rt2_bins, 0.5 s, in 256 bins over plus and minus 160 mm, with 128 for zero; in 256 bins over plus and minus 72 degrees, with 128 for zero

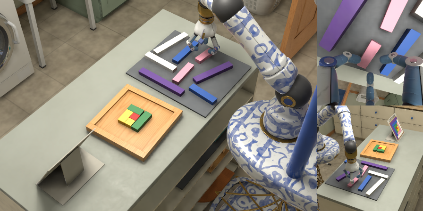R 515 -187 52, 0 -1 -100, 99 -12 0, 48, tips 0 -32 133, 28 16 132, -28 16 132. Base. Camera -224 1037 1315, 41 -51 -75, -79 -62 -1

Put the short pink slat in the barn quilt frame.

0 129 128 115 128 128 128 170 128 128 128 128 128 128 128 128 128 128 128 128
